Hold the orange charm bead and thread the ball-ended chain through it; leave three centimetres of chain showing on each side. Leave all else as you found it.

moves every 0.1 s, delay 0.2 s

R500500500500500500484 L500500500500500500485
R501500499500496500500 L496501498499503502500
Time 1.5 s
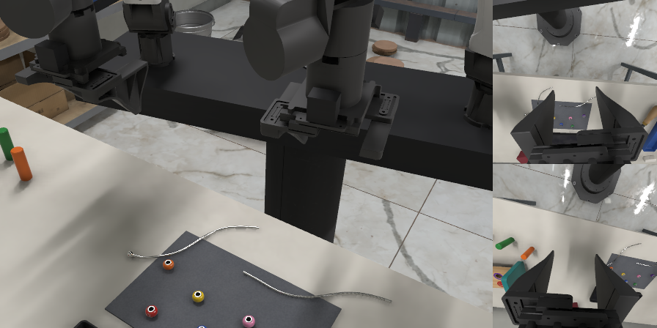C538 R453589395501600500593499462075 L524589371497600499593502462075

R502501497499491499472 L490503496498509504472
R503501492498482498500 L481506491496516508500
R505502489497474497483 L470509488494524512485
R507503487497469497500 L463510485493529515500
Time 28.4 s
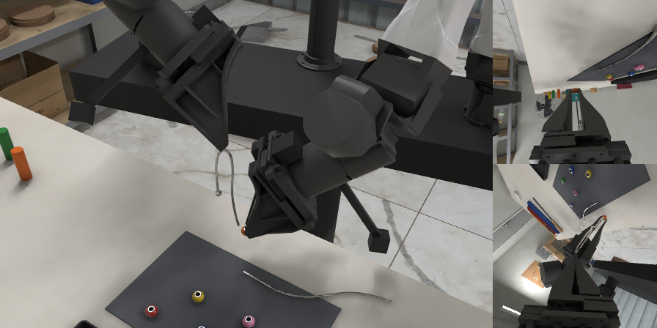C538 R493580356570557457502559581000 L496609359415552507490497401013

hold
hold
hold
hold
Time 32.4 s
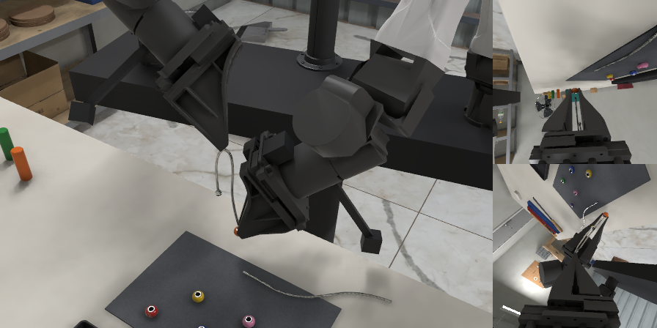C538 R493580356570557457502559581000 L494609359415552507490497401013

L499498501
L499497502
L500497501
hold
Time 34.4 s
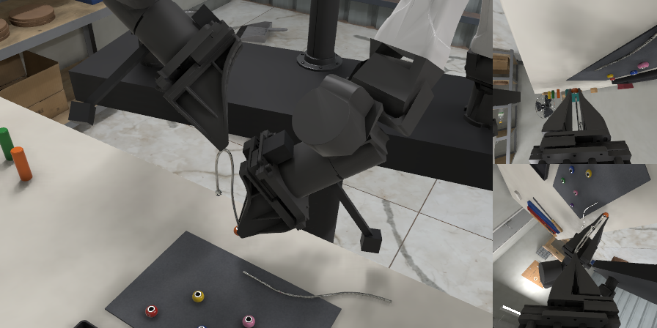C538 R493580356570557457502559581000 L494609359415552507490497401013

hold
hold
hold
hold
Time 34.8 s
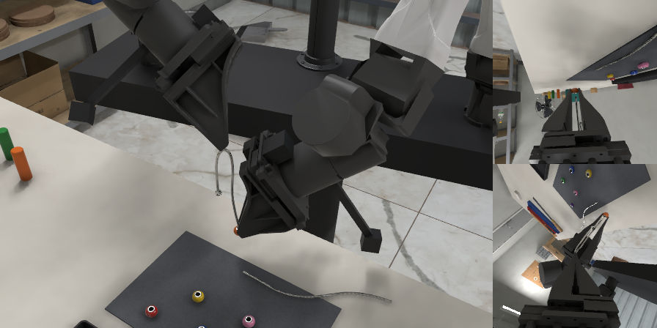C538 R493580356570557457502559581000 L494609359415552507490497401013

hold
hold
hold
hold
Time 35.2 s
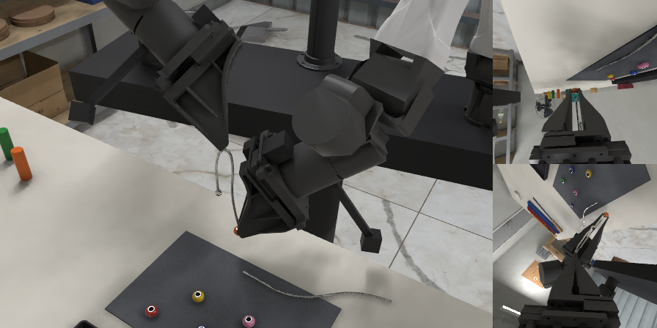C538 R493580356570557457502559581000 L494609359415552507490497401013

hold
hold
hold
hold
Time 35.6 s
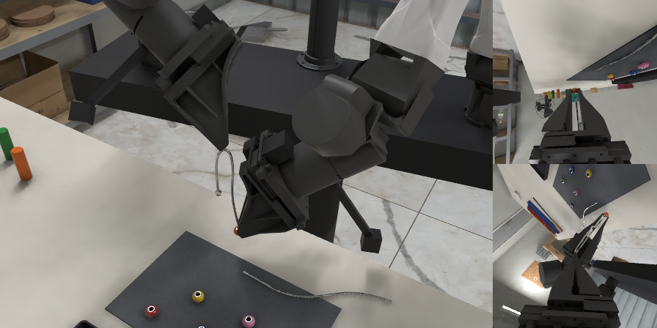C538 R493580356570557457502559581000 L494609359415552507490497401013

hold
hold
hold
hold
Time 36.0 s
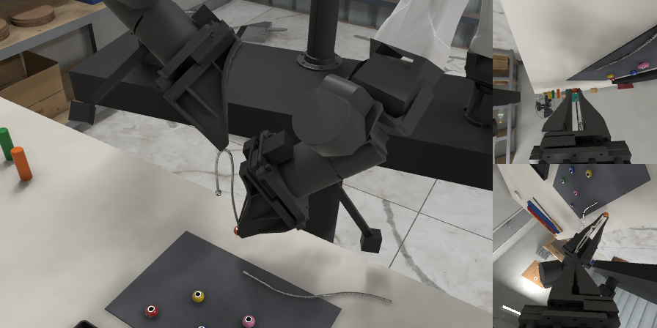C538 R493580356570557457502559581000 L494609359415552507490497401013

hold
hold
hold
hold
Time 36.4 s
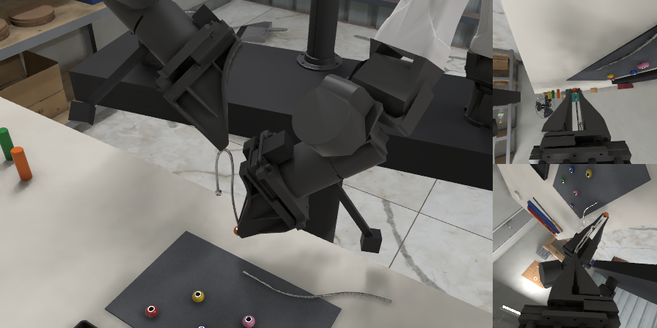C538 R493580356570557457502559581000 L494609359415552507490497401013

hold
hold
hold
R501496500
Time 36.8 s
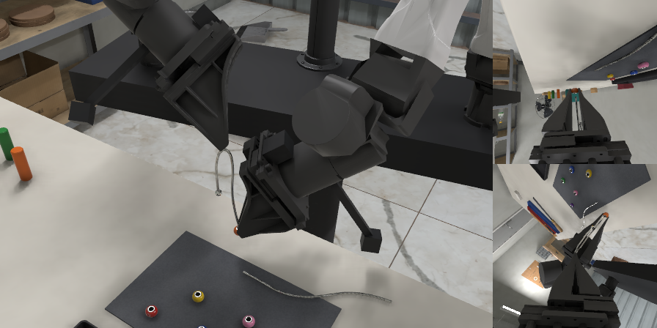C538 R493580356570557457502559581000 L494609359415552507490497401013

hold
hold
hold
hold
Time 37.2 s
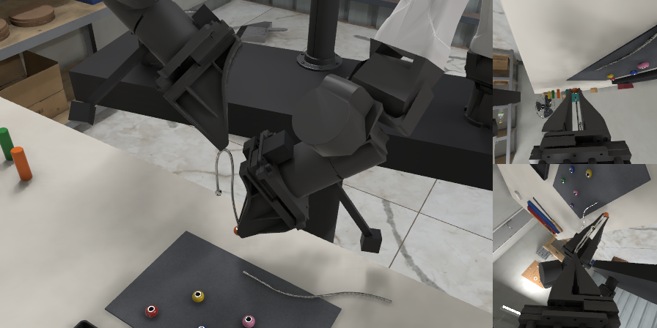C538 R493580356570557457502559581000 L494609359415552507490497401013

hold
hold
hold
L499494500499500501500
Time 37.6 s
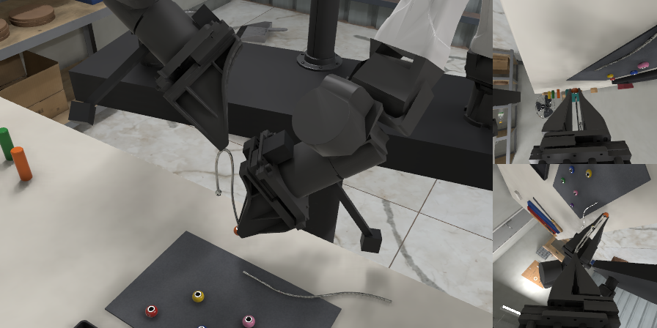C538 R493580356570557457502559581000 L494609359415552507490497401013

L499491500498500502500
L499491500
L499493500499500501500
L498493501499501501500
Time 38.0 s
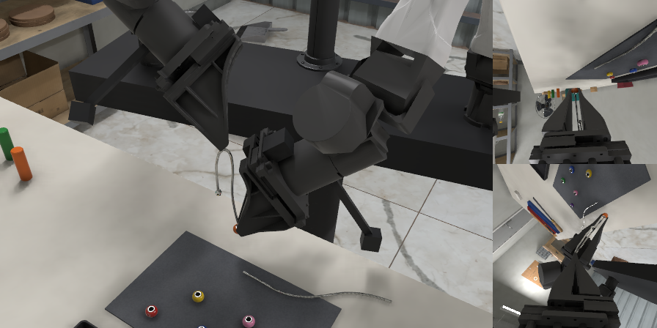C538 R493580356570557457502559581000 L494607359414551506490496401013

L499491499499500502500
L497489500498500502500
L497489501498501503500
L499492499
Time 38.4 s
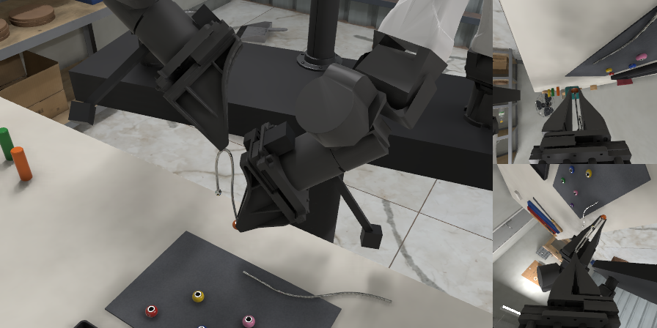C538 R493580356570557457502559581000 L494605359413550506490495401013

L499495501
L499497501
hold
hold
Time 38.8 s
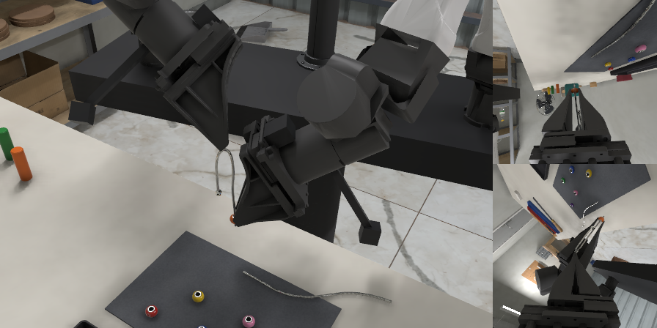C538 R493580356570557457502559581000 L494603358413548506490494401013

hold
hold
hold
hold
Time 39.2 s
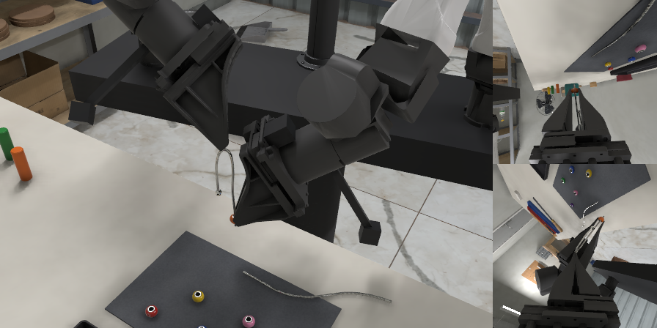C538 R493580356570557457502559581000 L494603358413548506490494401013

hold
hold
hold
hold
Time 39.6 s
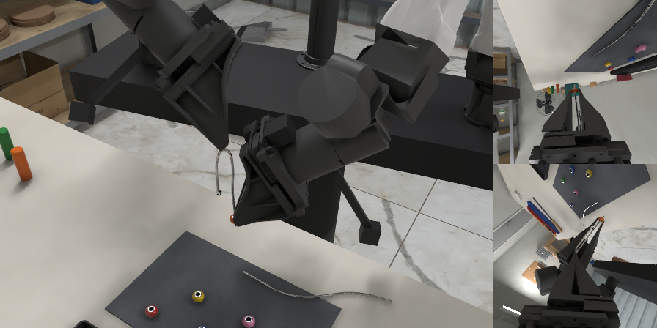C538 R493580356570557457502559581000 L494603358413548506490494401013

hold
hold
hold
hold
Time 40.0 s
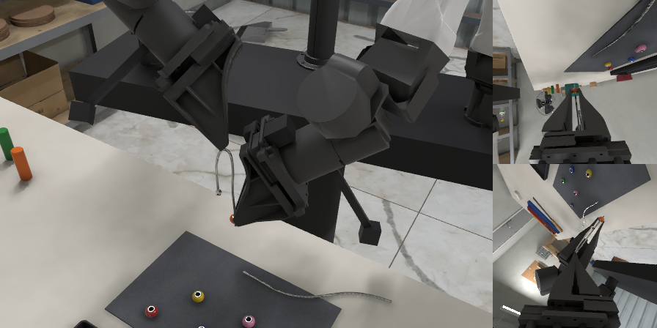C538 R493580356570557457502559581000 L494603358413548506490494401013

hold
hold
hold
hold
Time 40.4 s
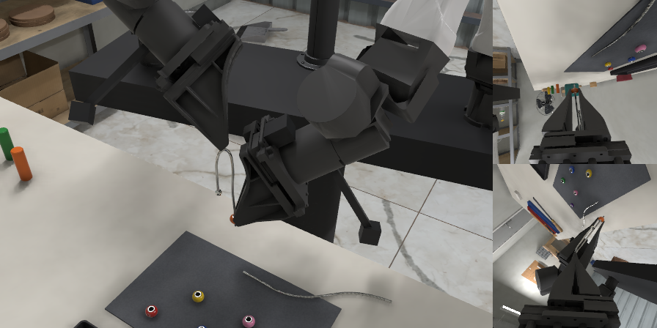C538 R493580356570557457502559581000 L494603358413548506490494401013

hold
hold
hold
hold
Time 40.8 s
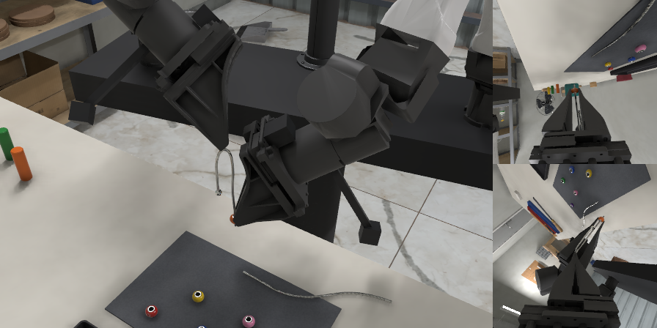C538 R493580356570557457502559581000 L494603358413548506490494401013

hold
hold
hold
hold
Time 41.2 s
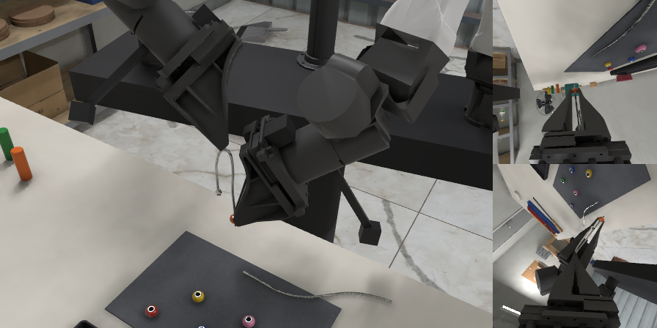C538 R493580356570557457502559581000 L494603358413548506490494401013

hold
hold
hold
hold
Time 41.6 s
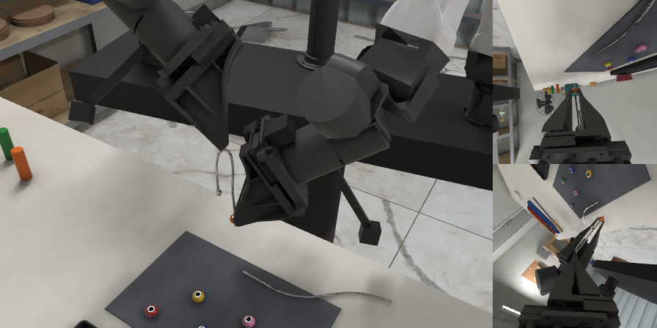C538 R493580356570557457502559581000 L494603358413548506490494401013

hold
hold
hold
hold
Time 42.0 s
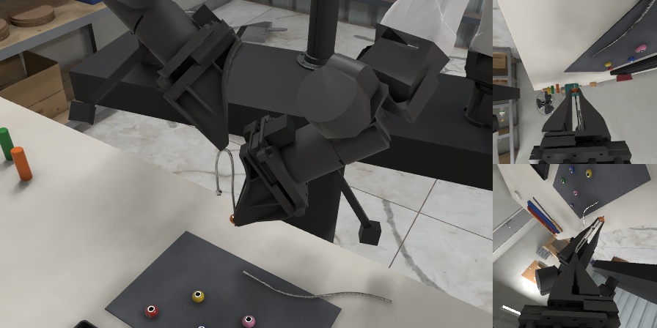C538 R493580356570557457502559581000 L494603358413548506490494401013

hold
hold
hold
hold
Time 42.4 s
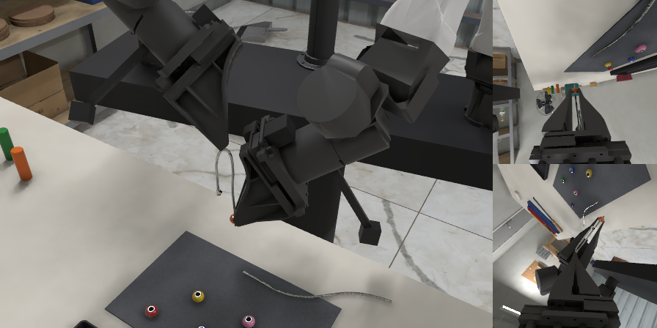C538 R493580356570557457502559581000 L494603358413548506490494401013

hold
hold
hold
hold
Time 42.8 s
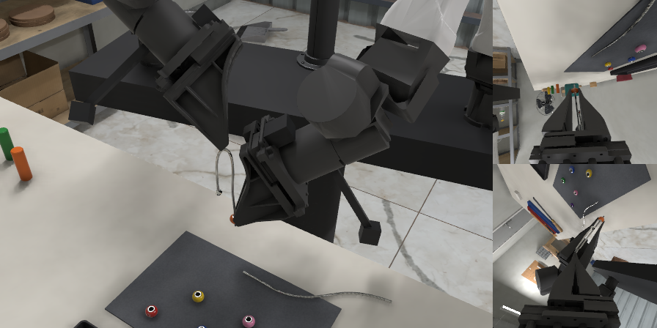C538 R493580356570557457502559581000 L494603358413548506490494401013

hold
hold
hold
hold
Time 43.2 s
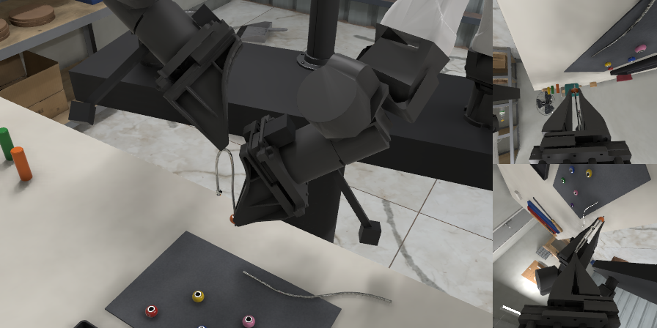C538 R493580356570557457502559581000 L494603358413548506490494401013

hold
hold
hold
hold
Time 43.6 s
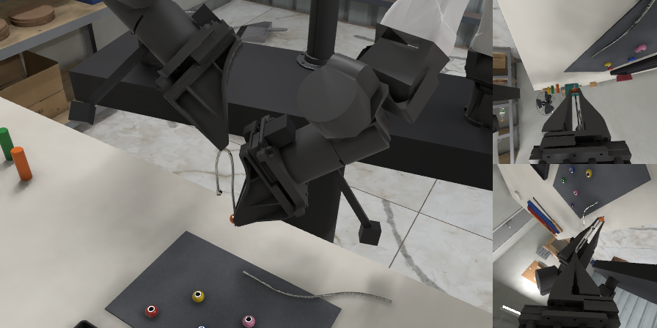C538 R493580356570557457502559581000 L494603358413548506490494401013

hold
hold
hold
hold
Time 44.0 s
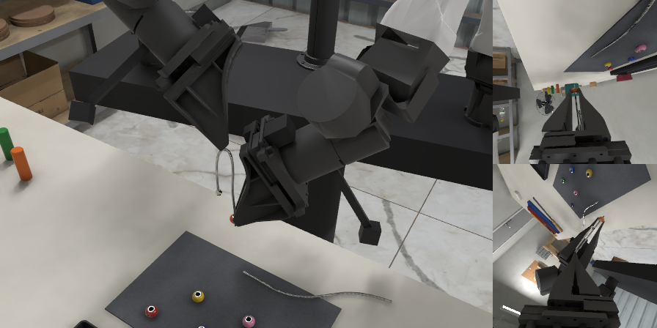C538 R493580356570557457502559581000 L494603358413548506490494401013

hold
hold
hold
hold
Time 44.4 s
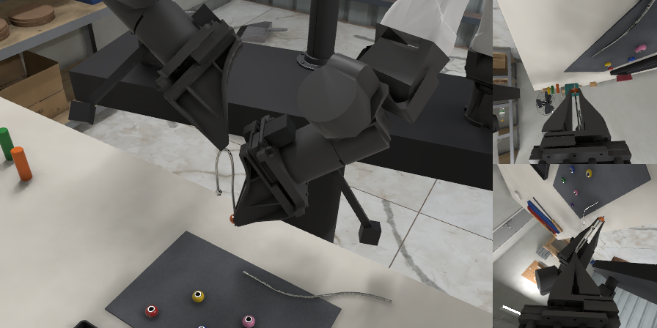C538 R493580356570557457502559581000 L494603358413548506490494401013

hold
hold
hold
hold
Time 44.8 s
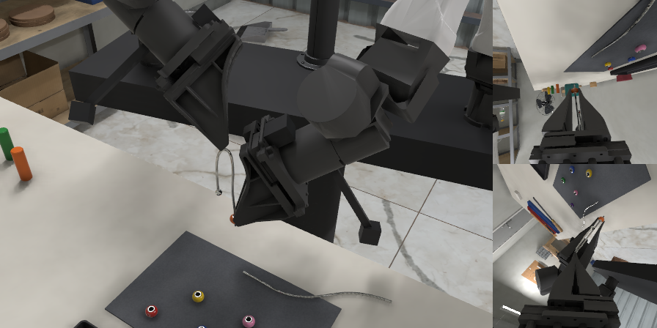C538 R493580356570557457502559581000 L494603358413548506490494401013

hold
hold
hold
hold
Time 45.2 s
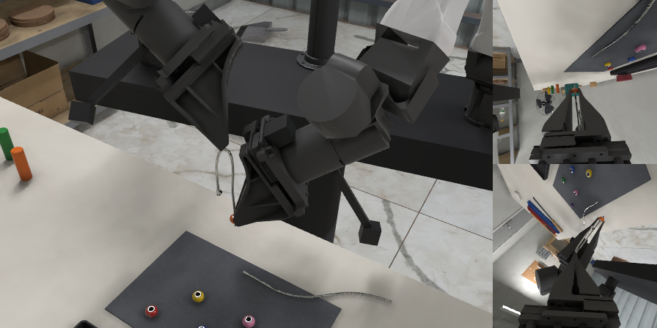C538 R493580356570557457502559581000 L494603358413548506490494401013

hold
hold
R501498500 L499495500500500500500
R501501500 L499492501
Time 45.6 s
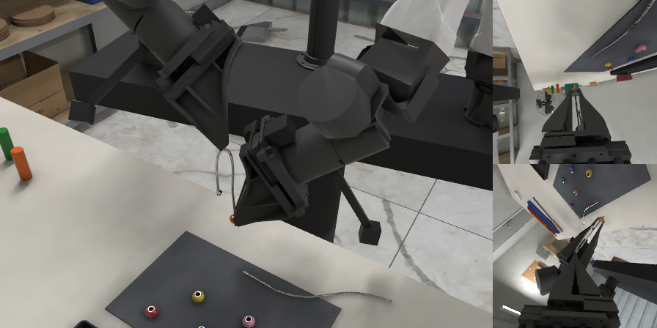C538 R493580356570557457502559581000 L494603358413548506490494401013

R501504500 L499489500501499499500
R501508500 L499486500502499499500
R501510500 L498485500
R501511500 L498486501501500500500
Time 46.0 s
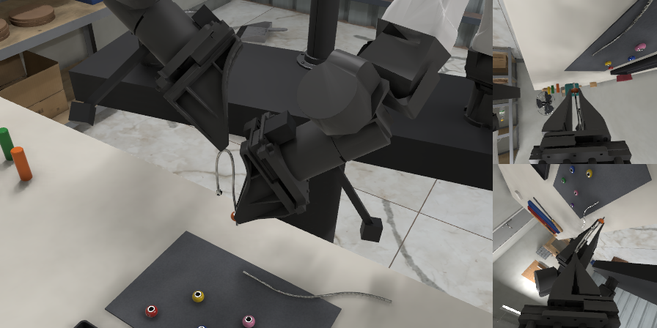C538 R493581356570557457502559581000 L494600359414550506491496401013

R500509500 L498489501501500499500
R501507501 L498491500
hold
hold
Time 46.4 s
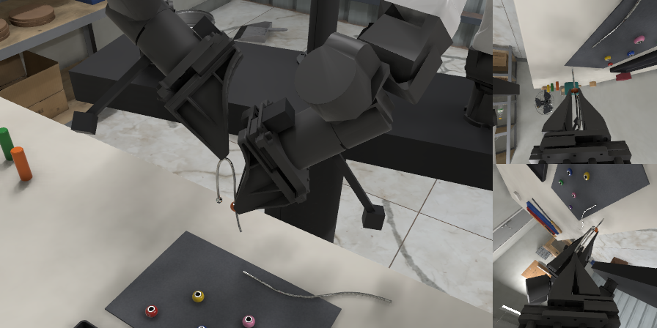C538 R493584356570557457502559581000 L494597359414551507491497400013

hold
hold
L499495500500500501500
hold
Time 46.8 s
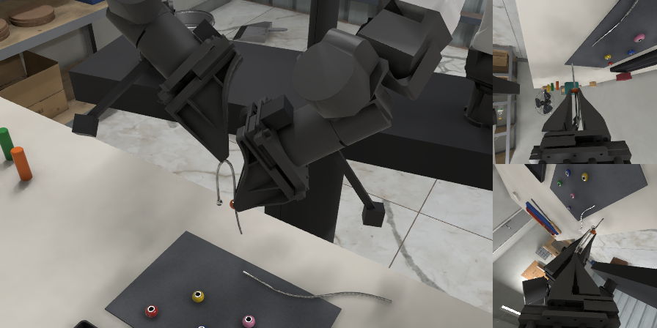C538 R493584356570557457502559581000 L494597359414551507491498400013

L498496502
hold
hold
hold
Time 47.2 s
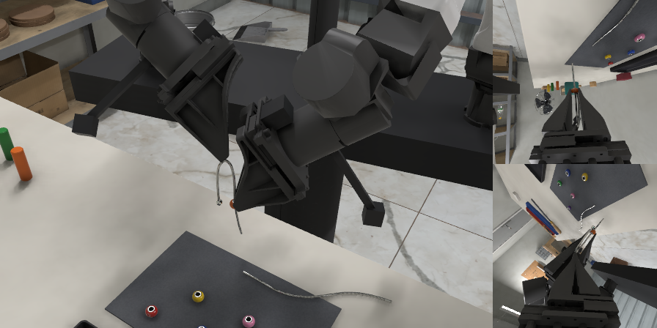C538 R493584356570557457502559581000 L494597359414551507491498400013

hold
hold
hold
hold
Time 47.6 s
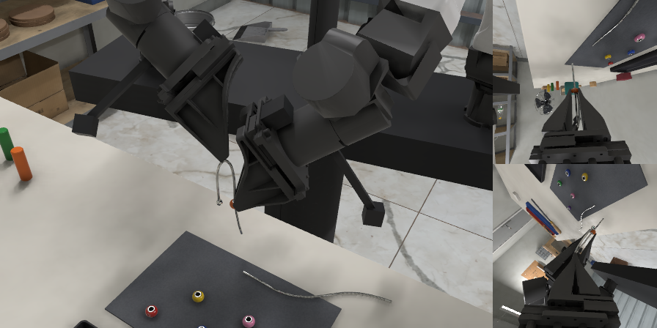C538 R493584356570557457502559581000 L494597359414551507491498400013

hold
hold
hold
hold
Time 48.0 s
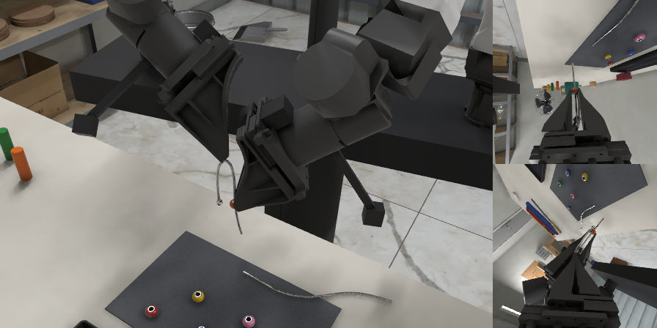C538 R493584356570557457502559581000 L494597359414551507491498400013

hold
hold
hold
hold
